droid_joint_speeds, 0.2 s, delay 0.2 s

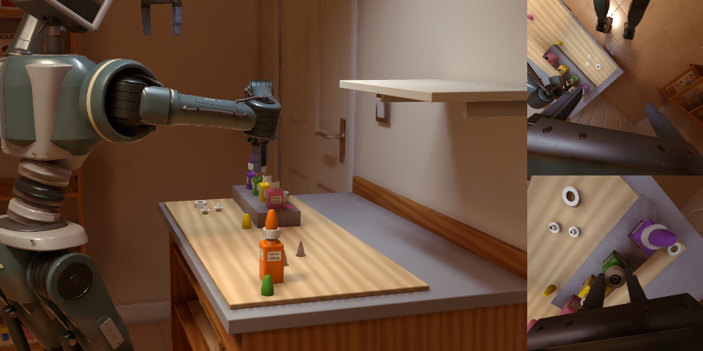R joints 79 31 -73 78 -102 99 -64, 549 -179 991, 1 1 -100, 95 31 1, 33. L joints 155 5 -129 62 -23 104 -139, 412 60 1359, 0 0 -100, 0 100 0, 110. Torso joints 425. Base. Camera -931 -1433 1320, 75 63 -18, 64 -77 0

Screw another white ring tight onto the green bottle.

[-0.05, -0.03, 0.09, -0.05, -0.07, 0.04, 1.71, 0.75, 0.00, 0.00, 0.00, 0.00, 0.00, 0.00, 0.00, 0.00, 0.000, 0.000, 0.000, 0.00]
